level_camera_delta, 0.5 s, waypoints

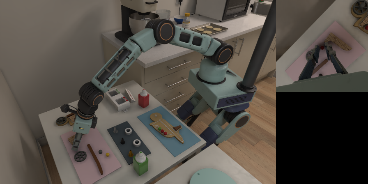R -273 671 531, -38 93 -2, -6 0 100, 23. Base. Camera 703, -1 60 80, 100 1 0

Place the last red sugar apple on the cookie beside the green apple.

R500501500500500500486 B500500500
